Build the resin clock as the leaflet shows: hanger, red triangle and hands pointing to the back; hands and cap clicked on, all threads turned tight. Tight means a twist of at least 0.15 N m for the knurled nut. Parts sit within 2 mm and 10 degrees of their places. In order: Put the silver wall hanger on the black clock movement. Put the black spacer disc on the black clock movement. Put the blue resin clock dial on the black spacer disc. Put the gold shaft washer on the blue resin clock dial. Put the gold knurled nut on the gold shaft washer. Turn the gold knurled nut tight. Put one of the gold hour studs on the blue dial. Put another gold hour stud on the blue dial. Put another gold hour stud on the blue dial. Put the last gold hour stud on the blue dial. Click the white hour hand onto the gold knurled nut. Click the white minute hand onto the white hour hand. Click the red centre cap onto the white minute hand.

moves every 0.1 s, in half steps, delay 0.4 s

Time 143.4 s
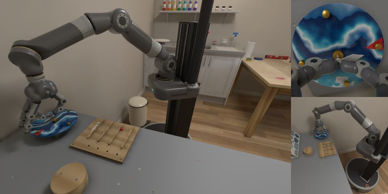C530 R392600376500600500442500418005t500483658i530606670m500512661r470607670e468504432

R502504502500504500500
R502510502500506500500
R500514500500506502500
R500516500
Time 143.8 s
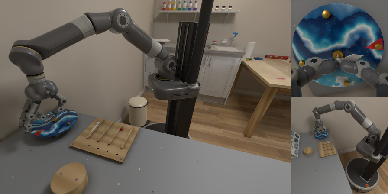C530 R392600376500600500442500419005t500483658i530606670m500512661r470607670e469504432

R500516500
R500514502
R500510502
hold
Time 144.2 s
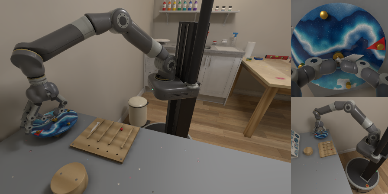C530 R392603376499600500439499421005t500483658i530606670m500512661r470607670e469504431

hold
R500500500
R502490500
R502482500
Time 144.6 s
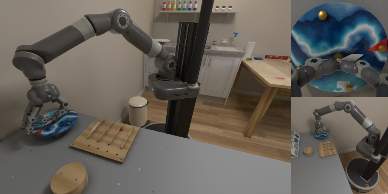C530 R392605376499600500439499421005t500483658i530606670m500512661r470607670e468504431

R500478500
R498478500
R500486500
R500494500
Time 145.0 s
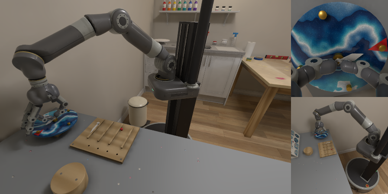C530 R392603376499600500439499421005t500483658i530606670m500512661r470607670e469504431

hold
hold
R500508500500508500500
R500514500500514500500
